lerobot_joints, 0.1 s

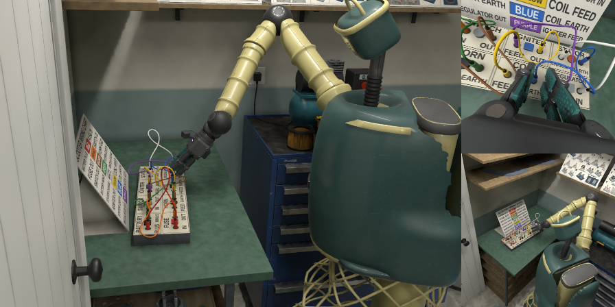R joints 139 34 30 133 -135 -36 103, 675 -129 97, 62 20 -76, 29 -96 -1, 22. Torso joints 595. Base. Camera 211 1372 813, 16 -91 -38, -98 -19 4
{"j1.pos": 139.4, "j2.pos": 33.9, "j3.pos": 29.7, "j4.pos": 133.5, "j5.pos": -135.2, "j6.pos": -36.4, "j7.pos": 103.0, "grip.pos": 20, "t1.pos": 594.6, "forward.pos": 0.0, "left.pos": 0.0, "turn_left.pos": 0.0}

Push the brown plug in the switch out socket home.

{"j1.pos": 147.1, "j2.pos": 29.0, "j3.pos": 25.4, "j4.pos": 132.9, "j5.pos": -115.5, "j6.pos": -28.9, "j7.pos": 90.6, "grip.pos": 20, "t1.pos": 595.0, "forward.pos": 0.1, "left.pos": 0.0, "turn_left.pos": 0.0}
